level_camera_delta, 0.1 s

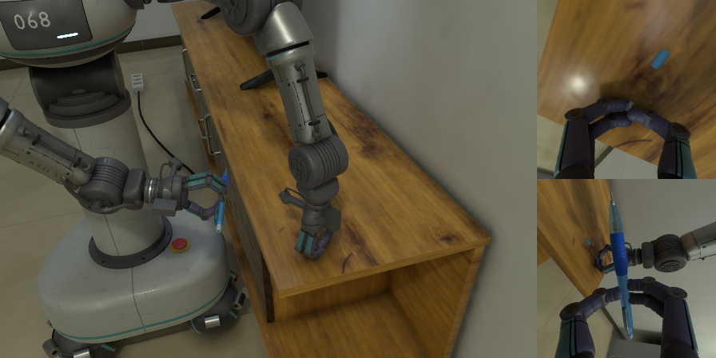R -83 384 501, 98 21 2, 21 -98 -6, 3, tips 0 -9 84, 8 5 85, -8 5 85. L 48 494 495, 0 100 0, 71 0 70, 0, tips 0 7 84, 8 -6 85, -8 1 83. Camera 493, -3 58 82, 100 6 0

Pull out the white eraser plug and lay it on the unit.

R500500500500500500497t500519486i500482480m500482483 L500500500500500500515t500509500i500490499m500487500
